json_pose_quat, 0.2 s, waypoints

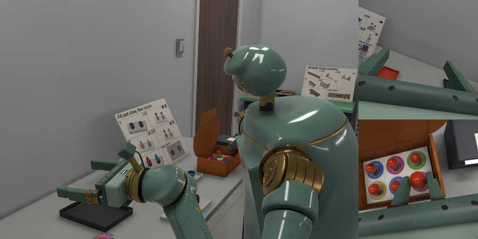R 127 -733 81, 54 -26 -80, -42 -91 1, 32. L 553 247 322, 94 -35 -7, -33 -93 13, 110. Base. Camera 336 1022 650, 2 -97 -24, -100 -3 2
{"right": {"position": [0.127, -0.733, 0.081], "rotation": [0.072, 0.927, -0.205, 0.307], "gripper": 0.032}, "left": {"position": [0.553, 0.247, 0.322], "rotation": [0.165, 0.727, -0.080, 0.661], "gripper": 0.110}, "base": [0.000, 0.000, 0.000]}

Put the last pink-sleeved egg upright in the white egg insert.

{"right": {"position": [0.128, -0.733, 0.068], "gripper": 0.029}}
